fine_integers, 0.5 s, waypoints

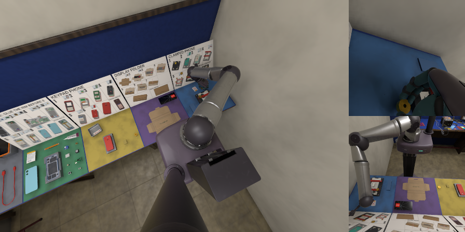R 479 -351 28, -2 -3 -100, -52 -85 4, 18, tips 15 30 124, 24 62 126, 6 63 125, -10 41 58, -22 41 53. Base. Camera -5 130 933, 33 -14 -93, -39 -92 0
47854,-35140,2835,29924,-8353,-105,1797,1498,2954,12375,2355,6215,12558,644,6288,12545,-970,4071,5759,-2159,4057,5267,0,0,0

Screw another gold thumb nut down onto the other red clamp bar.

40941,-32517,8771,30330,-6736,-47,328,1595,4204,12019,2256,5704,12443,579,5656,12243,-1063,4244,5575,-2146,4104,5154,12,21,4
